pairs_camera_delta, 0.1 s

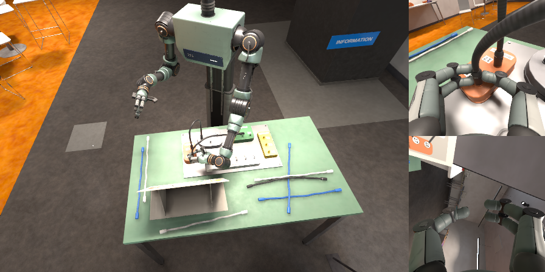R -326 -108 1081, 0 79 -61, 36 -57 -74, 23, tips 0 -20 129, 12 19 131, -12 20 131. L -79 108 1346, -76 -15 64, 61 -51 60, 10, tips 0 15 129, 12 -13 130, -12 -11 130. Base. Camera 1188, -4 -62 -78

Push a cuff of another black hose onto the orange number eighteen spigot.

R: position x=+0 y=+1 z=-1 rotation rx=+0.1 ry=-0.1 rz=+0.1 thumb thumb_x=+0 thumb_y=+0 thumb_z=+0 index index_x=+0 index_y=+0 index_z=+0 middle middle_x=+0 middle_y=+0 middle_z=+0 | L: position x=+1 y=-1 z=-2 rotation rx=+0.2 ry=+0.0 rz=+0.0 grip=-10 thumb thumb_x=+0 thumb_y=-15 thumb_z=-9 index index_x=+0 index_y=+13 index_z=-7 middle middle_x=+0 middle_y=+13 middle_z=-7 | base forward=+0 left=+0 turn_left=+0.0
